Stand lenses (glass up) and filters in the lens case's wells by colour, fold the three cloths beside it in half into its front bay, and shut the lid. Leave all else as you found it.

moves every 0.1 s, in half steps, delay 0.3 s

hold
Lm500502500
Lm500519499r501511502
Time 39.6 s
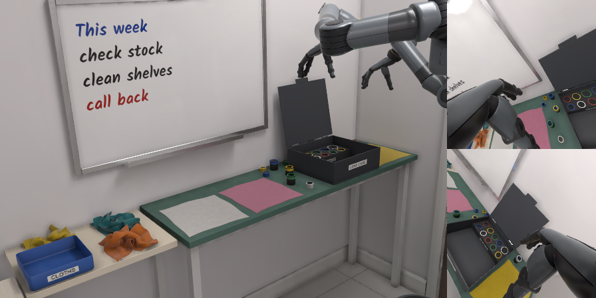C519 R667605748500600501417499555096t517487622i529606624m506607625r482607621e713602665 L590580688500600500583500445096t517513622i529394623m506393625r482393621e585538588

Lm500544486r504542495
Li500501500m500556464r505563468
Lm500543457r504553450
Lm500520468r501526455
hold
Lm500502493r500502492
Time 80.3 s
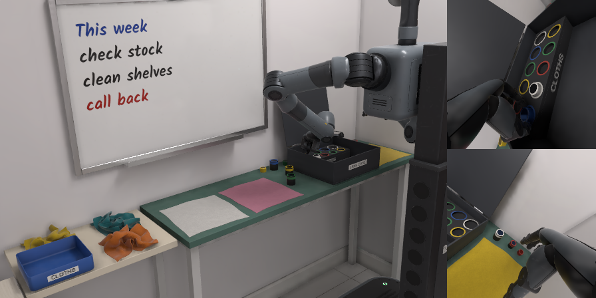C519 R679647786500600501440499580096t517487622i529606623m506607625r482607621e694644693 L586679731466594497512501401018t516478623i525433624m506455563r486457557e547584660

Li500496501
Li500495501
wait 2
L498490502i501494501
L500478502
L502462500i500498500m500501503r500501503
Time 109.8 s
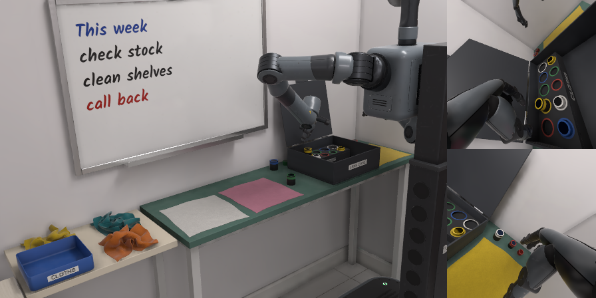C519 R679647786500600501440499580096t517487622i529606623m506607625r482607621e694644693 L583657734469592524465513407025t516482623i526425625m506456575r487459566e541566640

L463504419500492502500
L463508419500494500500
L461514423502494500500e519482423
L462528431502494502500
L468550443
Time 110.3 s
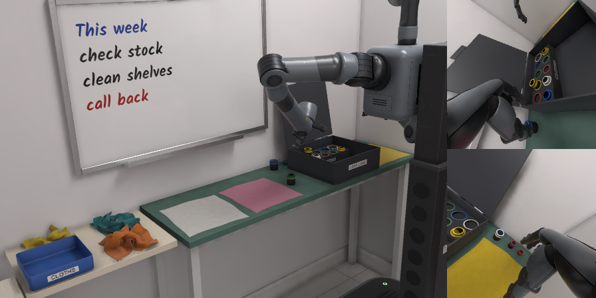C519 R679647786500600501440499580096t517487622i529606623m506607625r482607621e694644693 L571658710467591523471514405025t516482623i526425625m506456575r487459566e542564615

L475564459498498500500
L483566479
L490556494
L496542498
L498526498
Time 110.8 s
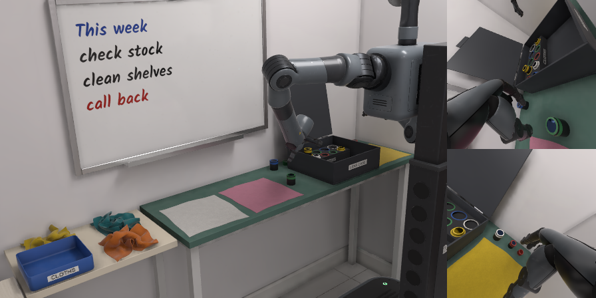C519 R679647786500600501440499580096t517487622i529606623m506607625r482607621e694644693 L564671696465591523473514405025t516482623i526425625m506456575r487459566e544567608

hold
L502502500
hold
hold
L500502500t500505500i500495500
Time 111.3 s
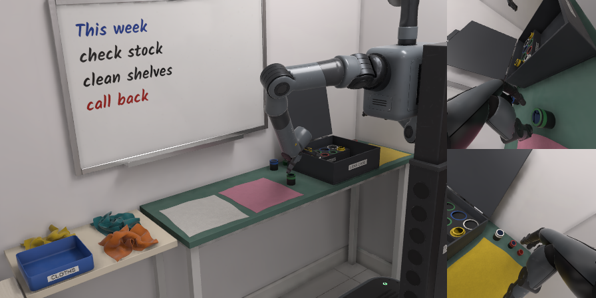C519 R679647786500600501440499580096t517487622i529606623m506607625r482607621e695644693 L563678696465591523473514405025t516482623i526425625m506456575r487459566e543572611

L500506500
L500510498502498500500
L502512500
L502512500
L502510500
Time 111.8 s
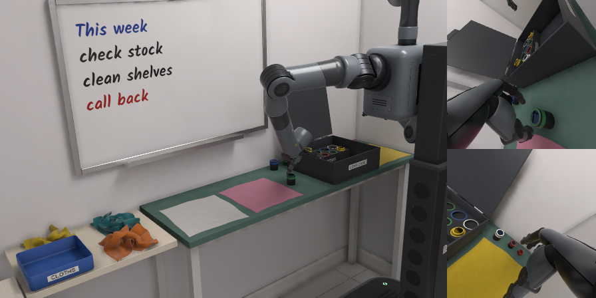C519 R679647786500600501440499580096t517487622i529606623m506607625r482607621e694644693 L563679696465591523474514405031t516486623i526421625m506456575r487459566e543573611

L500510500
L500510500e498504508
L500512500e497506514
L500512500
L500512498
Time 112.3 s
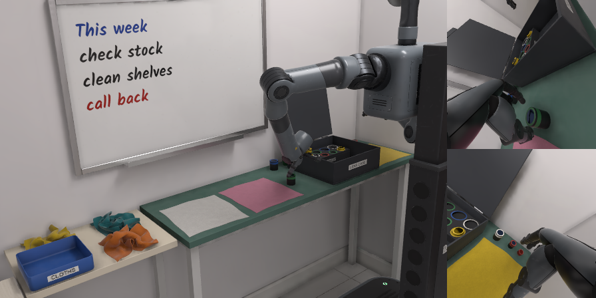C519 R679647786500600501440499580096t517487622i529606623m506607625r482607621e694644693 L564682696465591523474515405032t516486623i526421625m506456575r487459566e543575613

L500510500
L502510500
L502512500
L500510500
hold
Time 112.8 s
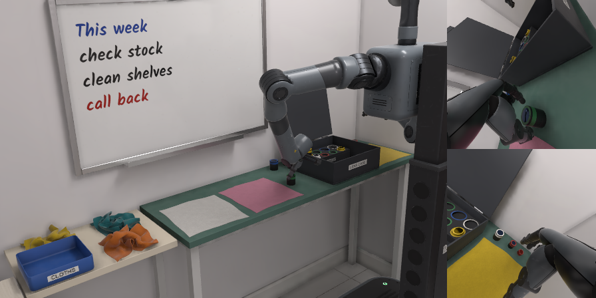C519 R679647786500600501440499580096t517487622i529606623m506607625r482607621e694644693 L564685696465591523474515405032t516486623i526421625m506456575r487459566e543577614

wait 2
Lt501494500i500505500
hold
Lt501494500i500505500
Lt500501500i499506500
Li500506500
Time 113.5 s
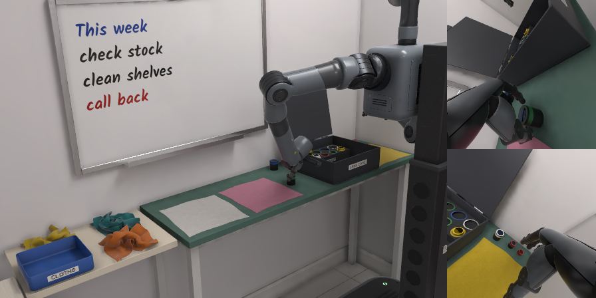C519 R679647786500600501440499580096t517487622i529606623m506607625r482607621e694644693 L564686696465591523474515405028t517484623i526423625m506456575r487459566e543578615

Lt500502500i500506500
Li499506500
Lt500499500i500501500
Lt500495500i499505499m500500499
Lt501489499i500509497m500500497r500500497
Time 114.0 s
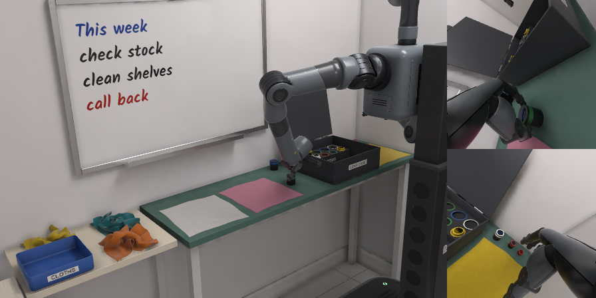C519 R679647786500600501440499580096t517487622i529606623m506607625r482607621e695644693 L564686696465591524474515405023t517484624i525432625m506456575r487459566e543578615

Lt501484497i499514495
Lm500500497r500500497
Lt502484497i499514496m500500497r500500497
Lm500500497r500500497
Lm500500497
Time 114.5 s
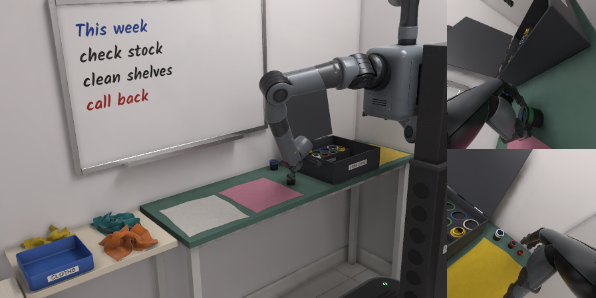C519 R679647786500600501440499580096t517487622i529606623m506607625r482607621e695644693 L564687696465591523474515405020t515481623i525433624m506456571r487459563e543578615

Lm500500497r500500497
hold
L500494500m500500497r500499497
L500482502
L500466504
L502452504t504485498m500499498r500499499
L502438506
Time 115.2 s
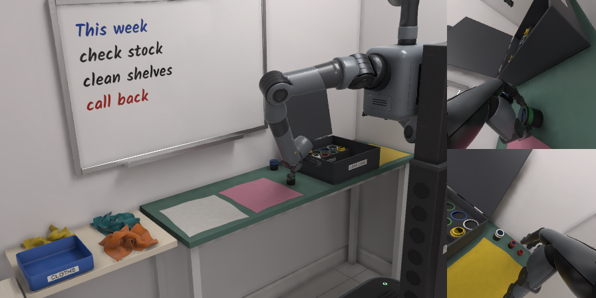C519 R679647786500600501440499580096t517487622i529606623m506607625r482607621e695644693 L564685696465591523474515405020t515481623i525433625m506456566r487459558e543577614

L502422508
L507416516
L517418529e506458494
L527430541
L536448555
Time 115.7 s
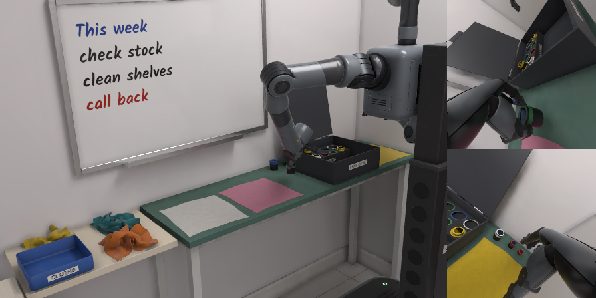C519 R679647786500600501440499580096t517487622i529606623m506607625r482607621e694644693 L564669698465591523474515404021t517481624i525433625m506455564r486458557e545566607

L548470566
L551484570
L551494570500500500500e485518596
L553498572e488518600
L553498572e496520598
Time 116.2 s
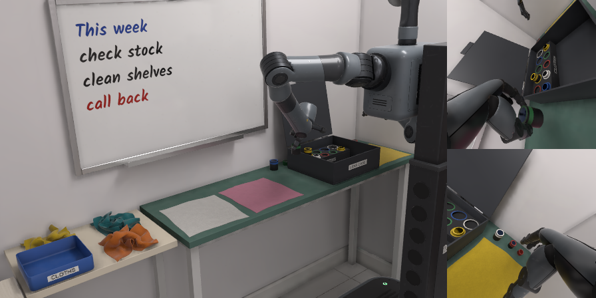C519 R679647786500600501440499580096t517487622i529606623m506607625r482607621e694644693 L575655714465591523474514404021t517481624i525433625m506455564r486458557e542564620

L555498570e504518598
L553498570
L553498572
L553498572
L553502572e529514583
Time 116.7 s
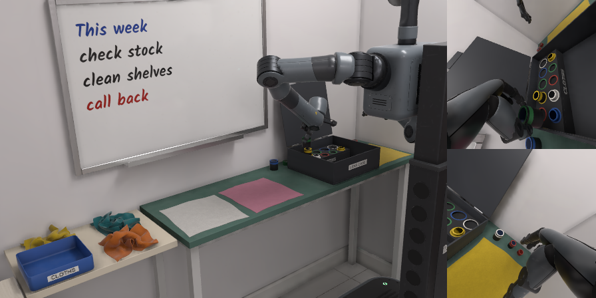C519 R679647786500600501440499580096t517487622i529606623m506607625r482607621e695644693 L588655731465591523474514404021t517481624i525433625m506455564r486458557e542569646

L549512570e535516581
L544526568
L530538555
L511548532
L497550516
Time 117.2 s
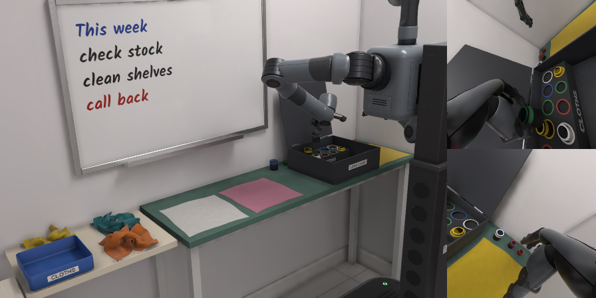C519 R679647786500600501440499580096t517487622i529606623m506607625r482607621e694644693 L601657751465591523474514404021t517481624i525433625m506455564r486458557e550575668

L494542506
L496526504e506512504
Le502502502
L500502500
hold
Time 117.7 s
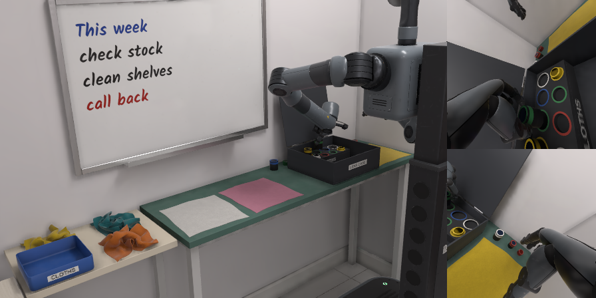C519 R679647786500600501440499580096t517487622i529606623m506607625r482607621e694644693 L603669758465591523475514404021t517481624i525433625m506455564r486458557e554584673

hold
L498500500
L498504504
L496506506
L496508506
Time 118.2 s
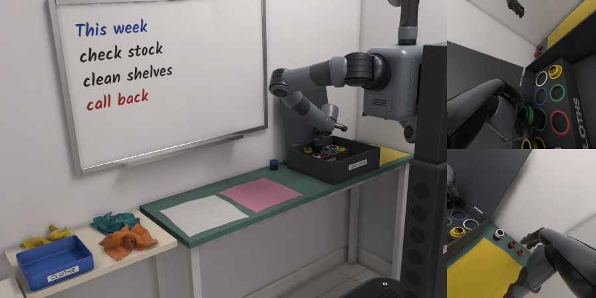C519 R679647786500600501440499580096t517487622i529606623m506607625r482607621e694644693 L603670758465591523474515404021t517481624i525433625m506455564r486458557e554584672

L496508504
L496506504
L498504502
L500504500
hold
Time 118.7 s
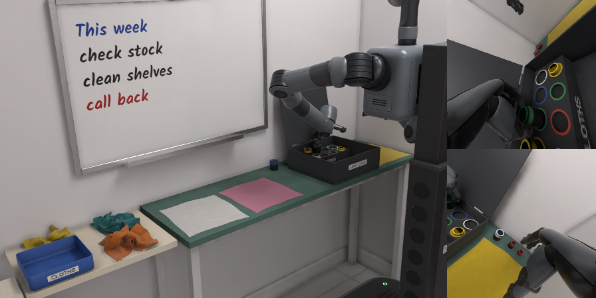C519 R679647786500600501440499580096t517487622i529606623m506607625r482607621e694644693 L602672759465591523474515404021t517481624i525433625m506455564r486458557e555585673

L500502500
L500504500
L500504500
L500504500
L500504498
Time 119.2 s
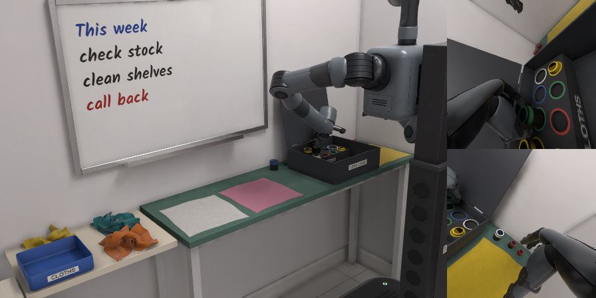C519 R679647786500600501440499580096t517487622i529606623m506607625r482607621e694644693 L602673760465591523474515404021t517481624i525433625m506455564r486458557e555586673

L500504498
hold
L500502500
L500504500
L500504500
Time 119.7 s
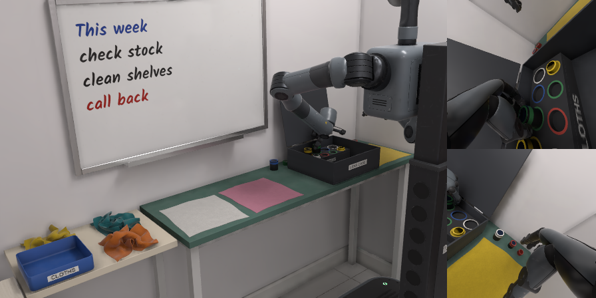C519 R679647786500600501440499580096t517487622i529606623m506607625r482607621e694644693 L602674760465591523474515404021t517481624i525433625m506455564r486458557e555587672

hold
L502500500
hold
hold
Lt502485497i499513497
Lt501493499i500506499
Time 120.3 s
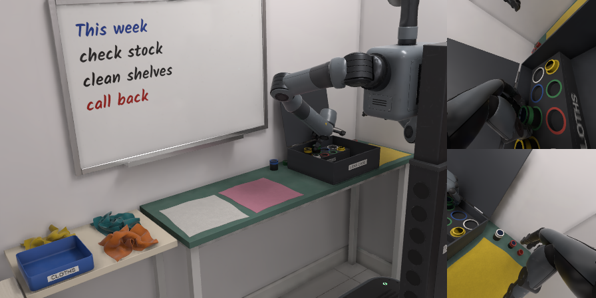C519 R679647786500600501440499580096t517487622i529606623m506607625r482607621e694644693 L602675760465591523474515404021t517481624i525433625m506455564r486458557e556588673

Lt500501500i500500499
Li500499499
Lt500502500i500499500
Lt500502500i500498500
Lt500503500i500497500
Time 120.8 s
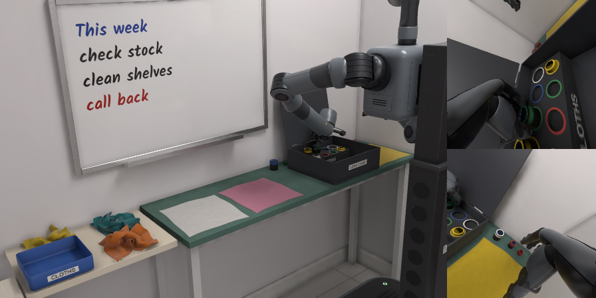C519 R679647786500600501440499580096t517487622i529606623m506607625r482607621e694644693 L602675760465591523474515404023t516483624i525431624m506455564r486458557e556588673

Lt500504500i500497500
Lt500501500i500495500m500501503r500501503
Lt500498500m500500506r500501505
Lm500500506r500501505
Lm500500506r500501506
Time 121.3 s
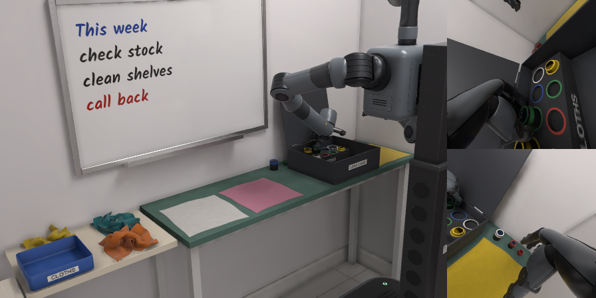C519 R679647786500600501440499580096t517487622i529606623m506607625r482607621e694644693 L602675760465591523474515404029t516486624i526427625m506456565r487458558e556588673

Lm500500505r500501505
Lt500499500m500501504
hold
Lm500500502r500500501
L500492498m500500501
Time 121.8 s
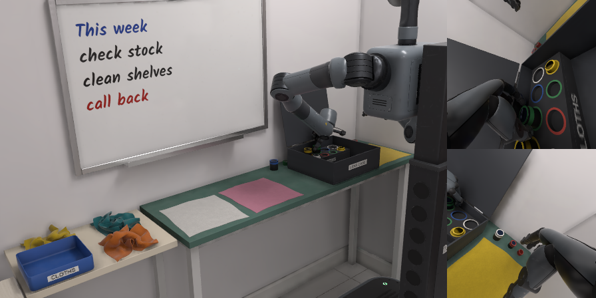C519 R679647786500600501440499580096t517487622i529606623m506607625r482607621e694644693 L602675760465591523474515404027t516483624i526425625m506456574r487460566e556588673

L502480496
L502466496e492468502
L504452494
L497440486
L483434471500502500500
L463446459500504498500
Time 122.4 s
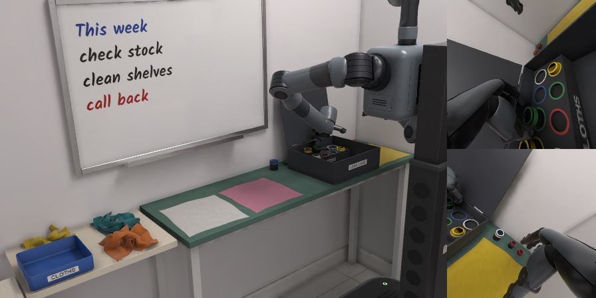C519 R679647786500600501440499580096t517487622i529606623m506607625r482607621e694644693 L602670759465591523474515404026t517483624i526425625m506456575r487460567e554582673

L444466452498504498500e460456431
L432486447498506498500e465464423
L428496447500506498500e469476419
Re500498498 L428500447500504498500e475482415
L428502445498504498500e479486413
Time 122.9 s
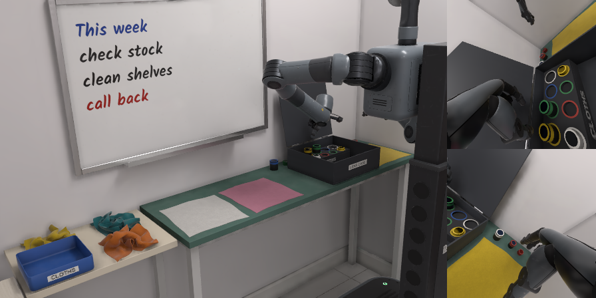C519 R679647786500600501440499580096t517487622i529606623m506607625r482607621e694644693 L591656748467591524471515405026t517483624i526425625m506456575r487460567e545571657

L430500447498506498500e485482413
L430502447500506496500e493488414
L426502451500504496500e499488420
L424508455500504498500
L425520475500504498500
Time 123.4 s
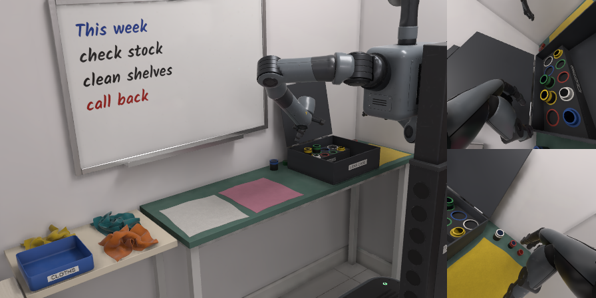C519 R679647786500600501440499580096t517487622i529606623m506607625r482607621e694644693 L572656733471592526467516407026t516483624i526425625m506456575r487460567e540567634

L428536499498504498500
L441548528
L456554548
L470552553
L480546543
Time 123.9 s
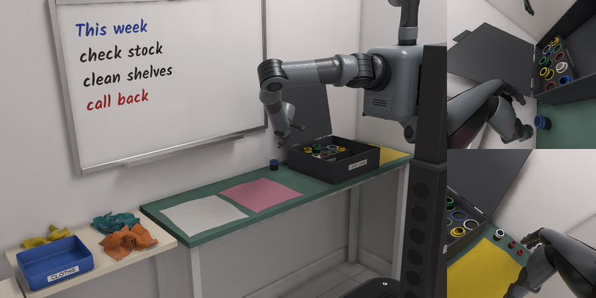C519 R679647786500600501440499580096t517487622i529606623m506607625r482607621e694644693 L553663730473593526464515408026t516483624i526425625m506456575r487460567e541573624

L491538528
L499532514
L502522504
hold
hold
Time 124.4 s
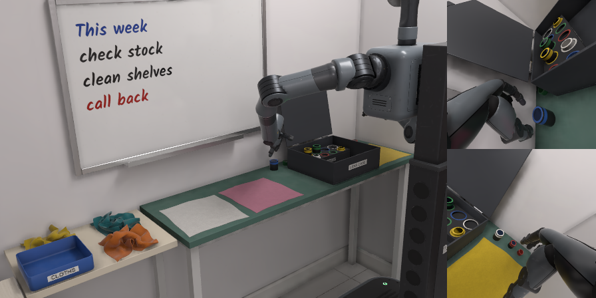C519 R679647786500600501440499580096t517487622i529606623m506607625r482607621e694644693 L548675739473593526464515408026t516483624i526425625m506456575r487460567e542586632

hold
L502500500
hold
hold
L502500500
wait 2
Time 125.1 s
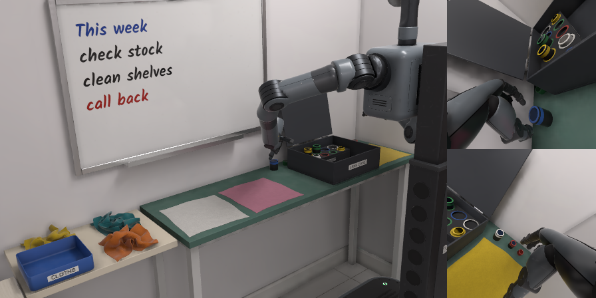C519 R679647786500600501440499580096t517487622i529606623m506607625r482607621e694644693 L549677739473593526464515408026t516483624i526425625m506456575r487460567e543588632

Li500499500
L500502502t500504500i500495500
L502506506
L504508506
L502510504500498500500
L502510504
L502510504
L502510504502498502500
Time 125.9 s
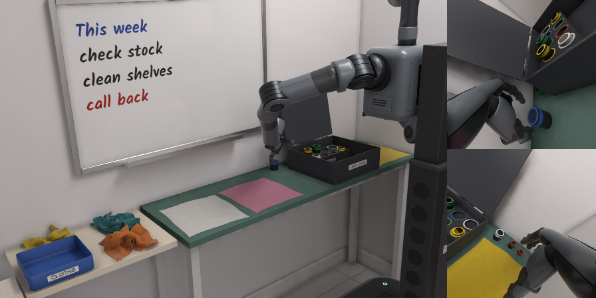C519 R679647786500600501440499580096t517487622i529606623m506607625r482607621e694644693 L549679740473593526464515408032t516487624i527420625m506456575r487460567e543589633

L502510504
L502510502
L500510500
L500512500
L500512500
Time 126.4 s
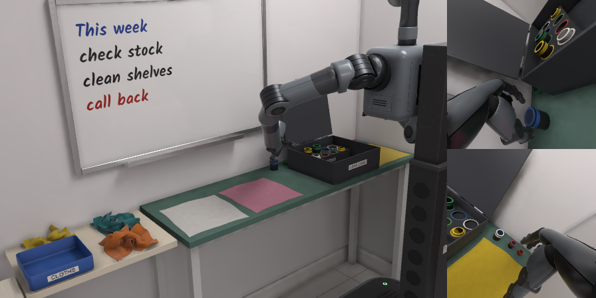C519 R679647786500600501440499580096t517487622i529606623m506607625r482607621e694644693 L550681741472592526465516408032t516487624i527420625m506456575r487460567e544592634

L500512500
L500510500
L500508500
hold
L500502500
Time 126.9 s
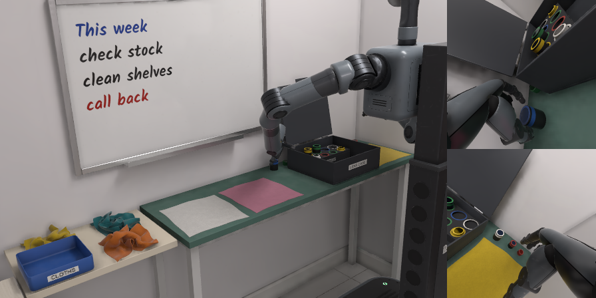C519 R679647786500600501440499580096t517487622i529606623m506607625r482607621e694644693 L550685741472592526465516408032t516487624i527420625m506456575r487460567e545596634

hold
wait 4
L498498500
hold
hold
hold
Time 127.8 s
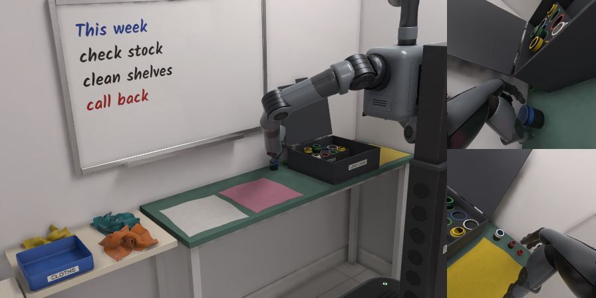C519 R679647786500600501440499580096t517487622i529606623m506607625r482607621e694644693 L549685741472592526465516408032t516487624i527420625m506456575r487460567e545596634

Lt500494500i499504500
hold
Lt500494500i499505500
Lt500496500i499504500
Lt500496500i499504500
Lt500501500i499504500
Li500504500
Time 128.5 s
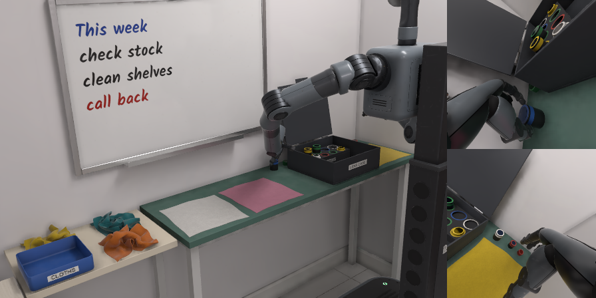C519 R679647786500600501440499580096t517487622i529606623m506607625r482607621e694644693 L549685741472592526465516408025t516481624i526425625m506456575r487460567e545596634

Lt501495499
Lt501488498i499508498m500500497r500500497
Lt502484497i499513497
Lm500500497r500500497
Lt502485497i499514497m500500497r500500497
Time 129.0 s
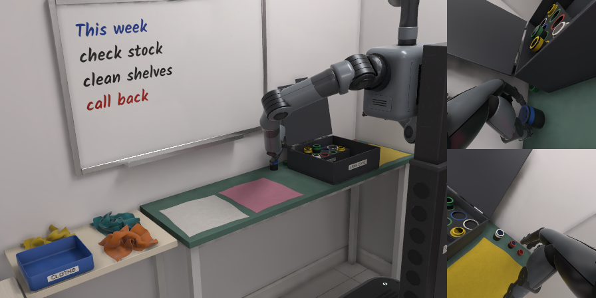C519 R679647786500600501440499580096t517487622i529606623m506607625r482607621e694644693 L549685741472592526465516408022t516481624i526428625m506456575r487460567e545596634

Lm500500497r500500497
Lm500500497r500500497
Lm500500497r500500497
L500496498
L500484496m500500497r500499497
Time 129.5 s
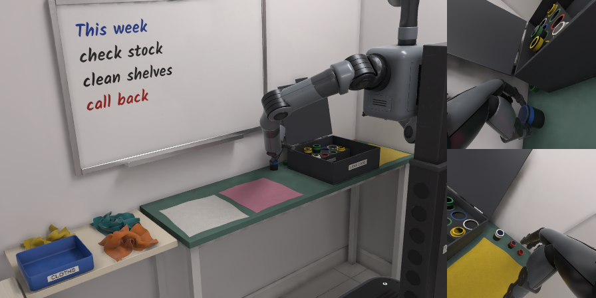C519 R679647786500600501440499580096t517487622i529606623m506607625r482607621e694644693 L549685741472592526465516408020t516479623i526429625m506456568r487460560e545596634

L500470494
L502456490m500500497
L500442488r500499499
L501426484
L503418480e486412489
L509418476
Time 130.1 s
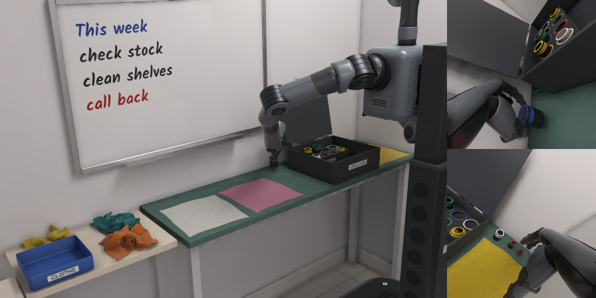C519 R679647786500600501440499580096t517487622i529606623m506607625r482607621e694644693 L550678740472592526465516408020t515479623i526429625m506456565r487459557e542587632

L519424471498498500500t503485497m500499499r500499499
L536442459498494500500
L552458456500490500500
L567480462500488500500
L575494481498490500500
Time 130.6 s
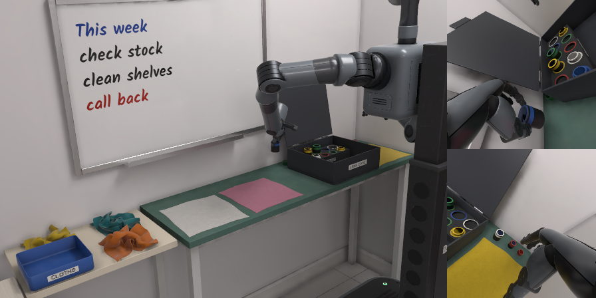C519 R679647786500600501440499580096t517487622i529606623m506607625r482607621e695643692 L552657733472592526467516407020t515479623i526429625m506456564r486457556e541565627

L580500507498494500500
L579500531e498508566
L574500545500498500500e501510580
L570500551e505510584
L570500553e511512586
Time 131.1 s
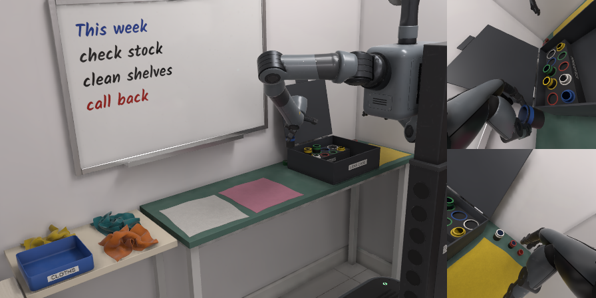C519 R679647786500600501440499580096t517487622i529606623m506607625r482607621e694644693 L573653730470592523474516405021t515479623i526429625m506455563r486457556e540564633

L570502553
L568500553
L568500553
L568500553e533514579
L570500553e537512575
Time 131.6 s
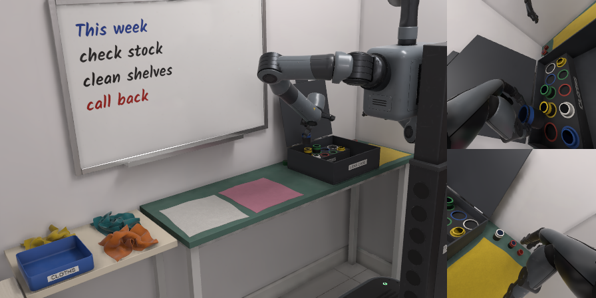C519 R679647786500600501440499580096t517487622i529606623m506607625r482607621e695644693 L590654743470592523475515404021t515479623i526429625m506455563r486457556e544568656

L568504553e543516574
L564512550t504485497i499514496e544524564
L554526550e544530556
L538544543
L517550529
